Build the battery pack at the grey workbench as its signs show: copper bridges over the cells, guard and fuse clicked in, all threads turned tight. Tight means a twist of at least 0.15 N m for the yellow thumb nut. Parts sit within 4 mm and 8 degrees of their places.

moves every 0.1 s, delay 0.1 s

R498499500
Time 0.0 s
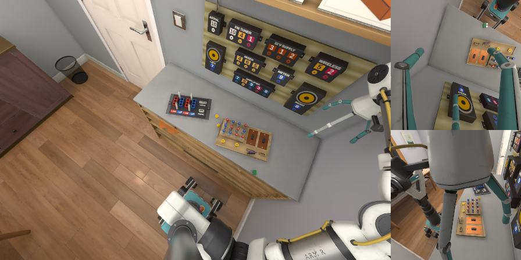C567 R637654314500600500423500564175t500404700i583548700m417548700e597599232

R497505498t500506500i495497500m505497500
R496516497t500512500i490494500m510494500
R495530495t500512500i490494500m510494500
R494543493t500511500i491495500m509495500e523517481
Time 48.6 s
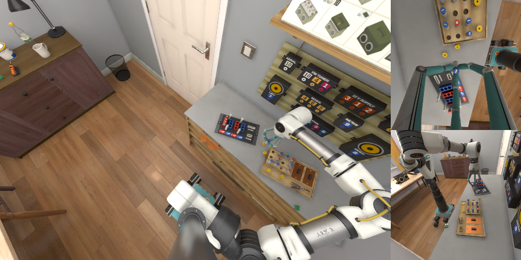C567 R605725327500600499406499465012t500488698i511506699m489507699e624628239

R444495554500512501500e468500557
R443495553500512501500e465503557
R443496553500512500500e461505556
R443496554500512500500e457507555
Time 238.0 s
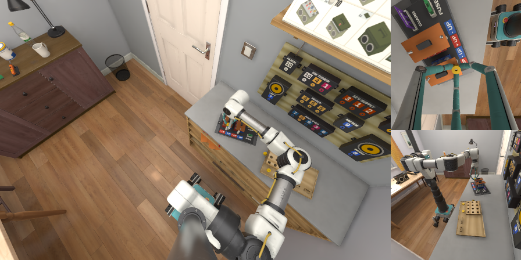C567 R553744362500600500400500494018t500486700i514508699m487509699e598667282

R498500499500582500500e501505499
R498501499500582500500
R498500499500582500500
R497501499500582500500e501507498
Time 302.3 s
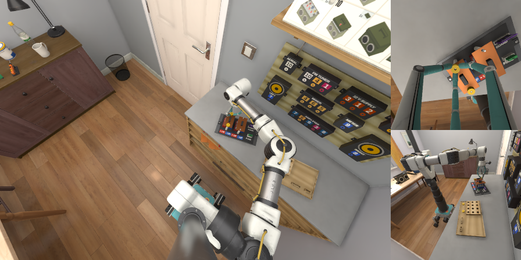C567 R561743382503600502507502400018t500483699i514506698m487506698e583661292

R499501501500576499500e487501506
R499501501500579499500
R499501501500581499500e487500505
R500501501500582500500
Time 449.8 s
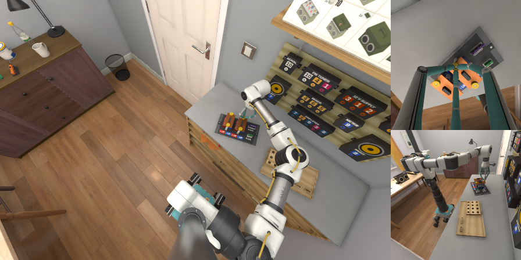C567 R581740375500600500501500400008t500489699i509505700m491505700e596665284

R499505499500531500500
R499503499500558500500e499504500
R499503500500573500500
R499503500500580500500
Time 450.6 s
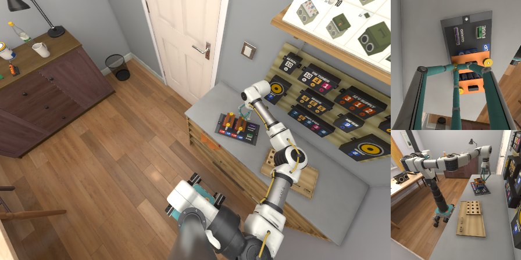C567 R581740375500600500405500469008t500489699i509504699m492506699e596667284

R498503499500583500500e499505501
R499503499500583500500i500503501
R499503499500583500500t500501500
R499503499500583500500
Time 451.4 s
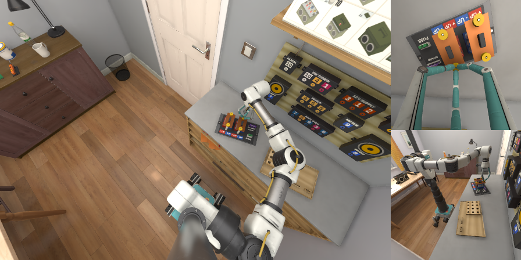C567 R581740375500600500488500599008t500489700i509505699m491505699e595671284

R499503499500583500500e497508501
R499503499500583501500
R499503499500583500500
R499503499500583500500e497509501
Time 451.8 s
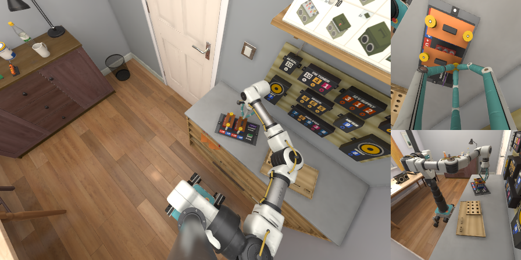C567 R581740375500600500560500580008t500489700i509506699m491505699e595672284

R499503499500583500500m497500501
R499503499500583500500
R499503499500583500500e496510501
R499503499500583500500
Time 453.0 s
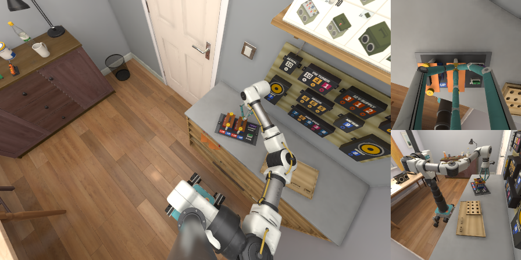C567 R581740375500600500563500423008t500489700i509506699m491505699e592679284

R499501499
R498497499
R498496500500485500500t500501499e501493501
R498496500500462500500m497502501e502490501
R499497500500440500500t500499500i502501500e503488501
R499498499500427500500t500499501i499499499m502500499
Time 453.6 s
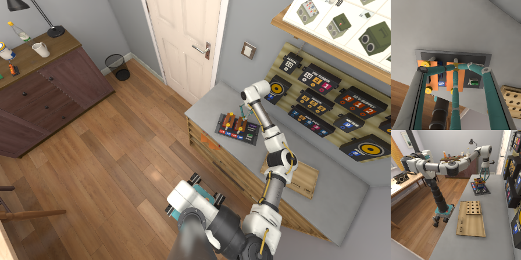C567 R581740375500600500573500432011t500490699i511507701m489506701e593678284

R498499499500422500500
R498499499500420500500i498499499
R498499500500419500500e501489501
R499499500500418500500
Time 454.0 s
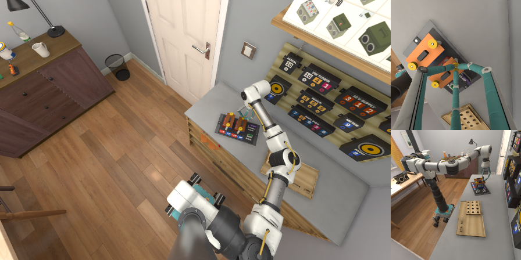C567 R581739375500600500600500506010t500489700i510506700m490506700e594675283

R499499500500418500500
R499499499500419500500
R499499499500419500500e501492501
R499499499500419500500
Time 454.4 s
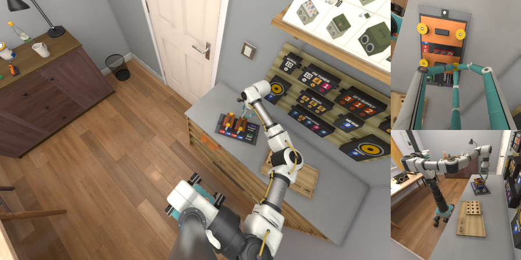C567 R581740375500600500550500587009t500489700i509506700m490506700e595672283

R499498500500419499500
R498498500500418499500
R498498500500418499500e499493502
R498499499500418500500
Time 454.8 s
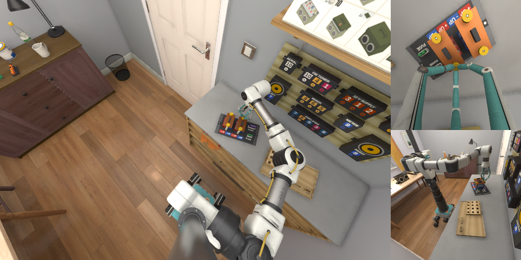C567 R581739375500600500465500594009t500489700i509506700m490506700e595670283

R499499499499419500500
R499499499500419500500
R499499500500419500500e498494502
R498499500500418500500
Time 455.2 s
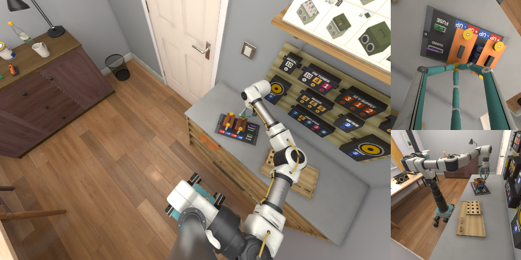C567 R581739375500600500406500533009t500489700i509506700m490506700e596668283

R499499500500418500500
R498499499500418500500
R499499499500419500500e499496501
R499499499500419499500
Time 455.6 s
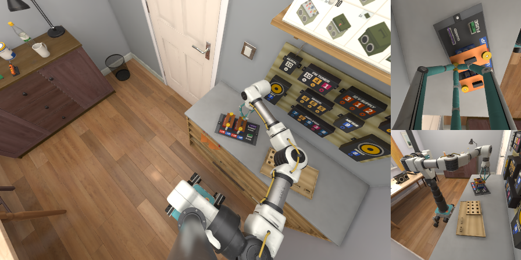C567 R581740375500600500410500457009t500489700i509506700m490506700e596667284

R499499500500419499500
R498499500500419500500e499496500
R498501500500434500500
R498504500500457500500
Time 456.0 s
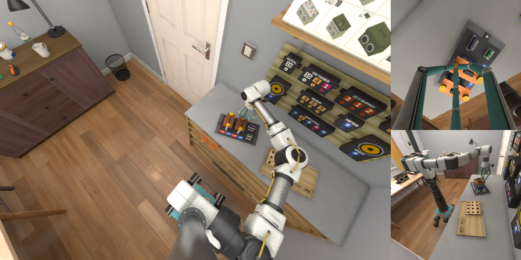C567 R581740375500600500485500401009t500489700i509506700m490506700e596666284

R499506499500494500500
R499504499500531500500
R499504499500558500500e499505500
R499503500500573500500m500499500e498505501
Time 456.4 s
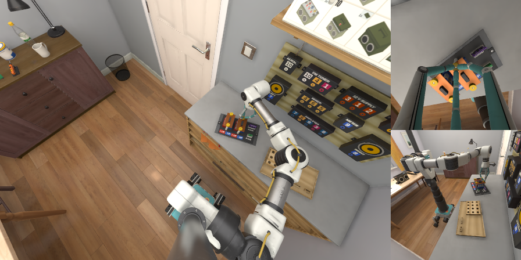C567 R581740375500600500491500400009t500489700i509505699m491506699e596666284

R499503500500580500500
R499503500500582500500
R499503500500583500500m500498500e498506501
R499503499500583500500
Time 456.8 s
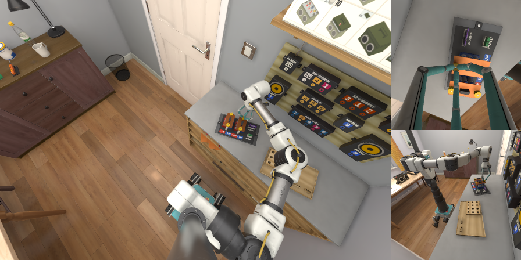C567 R581741375500600500420500440009t500489700i509505699m491506699e596668284

R499503499500583500500
R499503499500583500500e499505501
R499503499500583500500i500501501m500498501
R499503499499583500500
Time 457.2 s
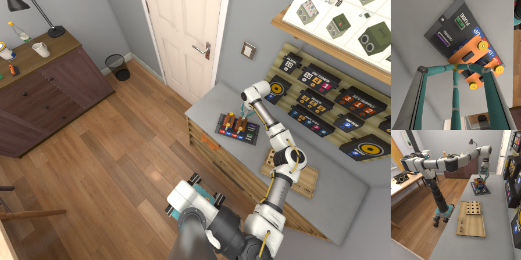C567 R581741375500600501403500523008t500489700i509505699m491505699e596669284

R499503499499583500500t500501499
R499503499499583500500i500502501e496507501
R499503499500583500500
R499503499500583500500
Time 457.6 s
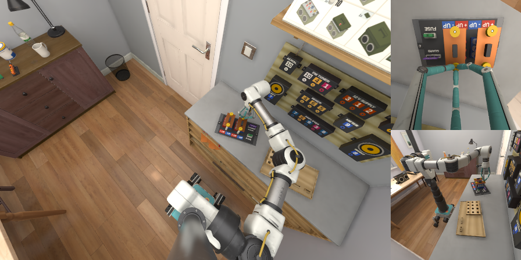C567 R581741375500600500456500590007t500490699i509504699m491505700e595671284

R499503499500583500500e497509502
R499503499499583500500t500499501
R498503499500583500500i501503501
R498503499500583500500m500499500e497509501
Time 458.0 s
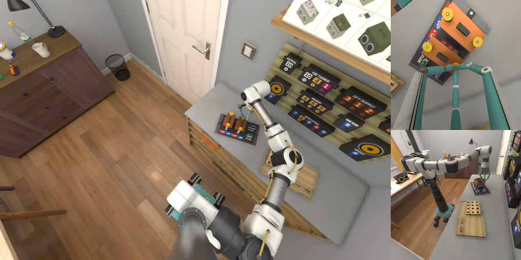C567 R581741375500600500531500595007t500490699i509504700m491505700e595672284

R498503499500583500500
R498503499500583500500
R498503499500582500500e496510501
R498503499500582500500
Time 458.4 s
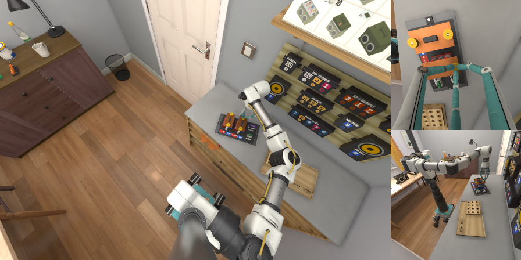C567 R581740375501600500593499536008t500490700i509505700m491505700e594675284

R498503500500582500500
R498503500500583500500m499500500e494511501
R498503500500568500500
R498503499500544500500i502503500
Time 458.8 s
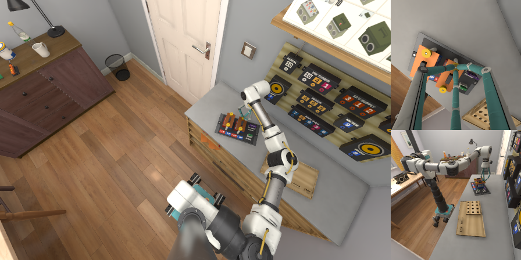C567 R581740375500600500582500443008t500490700i508505700m491505699e592678284

Rt500499500
hold
R499503499500504500500
Ri501501501m499499501
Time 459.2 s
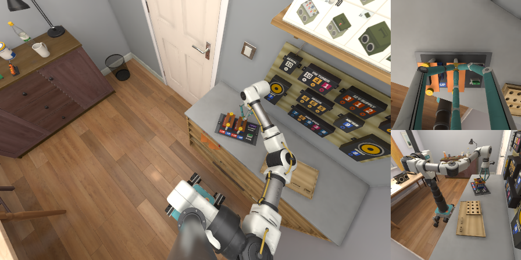C567 R581740375500600500564500423008t500490699i509507699m491506699e592679284

hold
Ri501500501
R499501500m499499501
R499497500
R498496500500486500500
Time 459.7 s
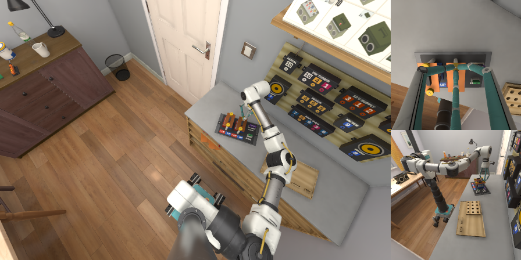C567 R581740375500600500563500423009t500489699i509506700m491505700e592679284

R498496500500462500500
R498497500500440500500i500499500e503488500
R499497499500427500500i499499500
R499498499500422500500m501501499
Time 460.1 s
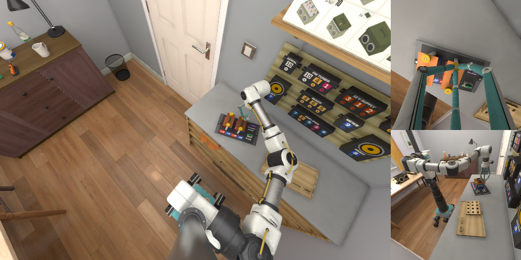C567 R581740375500600500593500463009t500489699i510506700m490505700e593676284

R499499499500420500500
R498499500500419500500
R498499500500418500500e501490501
R499499500500418500500
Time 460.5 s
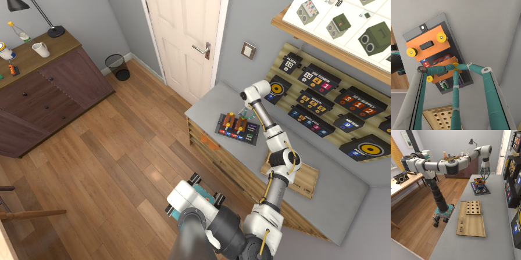C567 R581740375500600500588500548008t500489699i509505700m491505699e594674283

R499499499500418500500
R499499499500419500500
R499499499500419500500e500492503
R499499500500419500500
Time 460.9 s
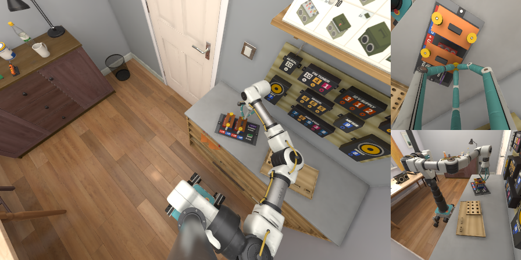C567 R581740375500600500530500595008t500489699i509505700m491505699e595672283

R499499500500419499500
R498499500500418500500
R498499499500418499500e499494503
R499499499500418500500
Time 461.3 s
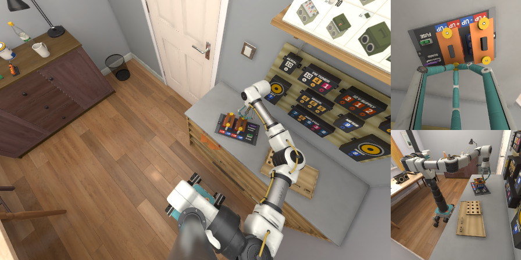C567 R581740375500600500436500577008t500489699i509505700m491505699e595670283

R499499499500419500500
R499499500500419500500e499494501
R498499500500419500500
R498498500500418499500
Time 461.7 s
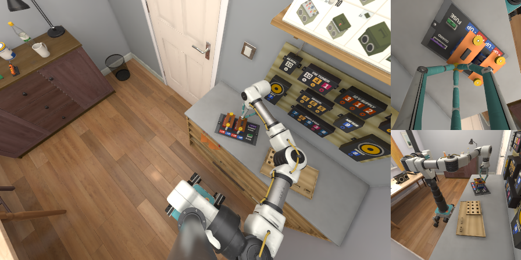C567 R581740375500600500400500500008t500489699i509505700m491505699e595668283

R498498499500418500500
R499499499500418500500e499496502
R499499499500419500500
R499499500500419500500
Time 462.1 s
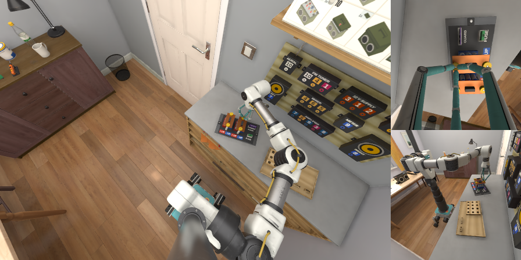C567 R581740375500600500436500423008t500489699i509505700m491505699e596667283

R498499500500419500500e498496502
R498501500500434500500
R498505500500458500500
R499506499501494500500
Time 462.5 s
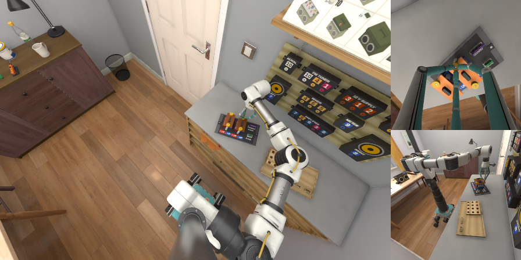C567 R581740375500600500505500400008t500489699i509505700m491505699e595666284

R499504499500531500500
R499503499500558500500e499504500
R498503500500573500500
R498503500500579500500i501501501m499499501
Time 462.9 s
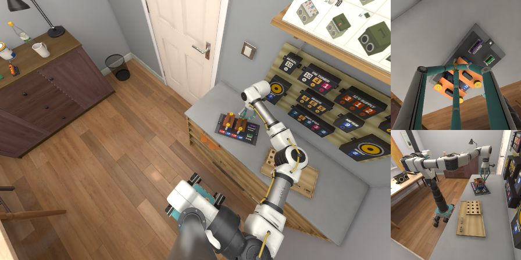C567 R581741375500600500462500407007t500489700i508504699m492506699e596667284

R498503500500582500500i502502501e498505501
R498503500500583500500
R498503500500583500500m498499501
R498503500500583500500i501503501m497499501
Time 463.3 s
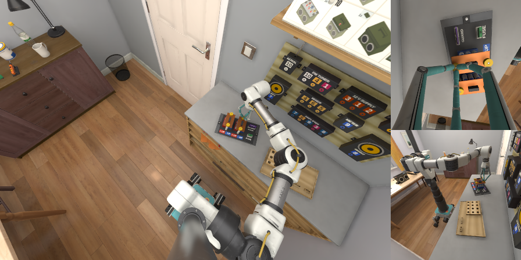C567 R581741375500600500405500469007t500489700i509504699m493506699e595668284

R498503499500583500500e498506501
R498503499500583500500m496499501
R499503500500583500500i501504501
R499503500500583500500
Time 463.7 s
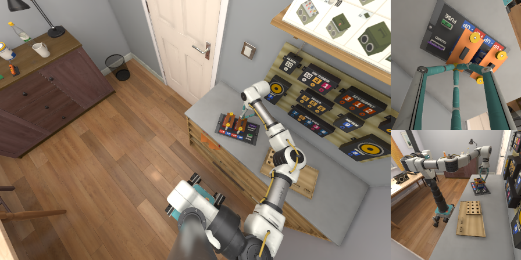C567 R581741375500600500416500554007t500489700i509504699m492505699e595670284

R499503500500583500500e497507501
R499503500500583500500i501504502m496500502
R499503499500583500500t500501500i501505502m496500502
R499503499500583500500e498508501
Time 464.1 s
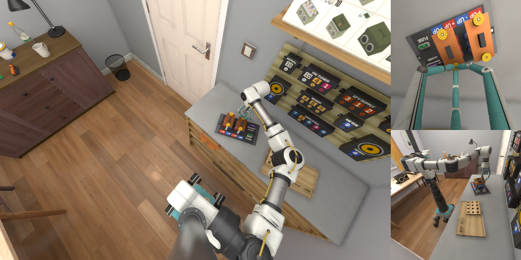C567 R581741376500600500488500599007t500489700i509504699m492504699e595672284

R499503499500583500500m496501502
R499503499500583500500m496501502
R499503499500583500500i502504502e497508501
R499503499500583501500
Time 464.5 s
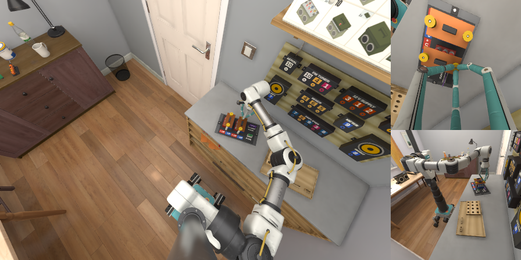C567 R581741375500600500569499573008t500489700i508506700m491505700e594674284

R499504499500582500500i503503501m495501501
R499504499500583500500
R499504499500583500500e495512501
R499503499500583500500e495511501
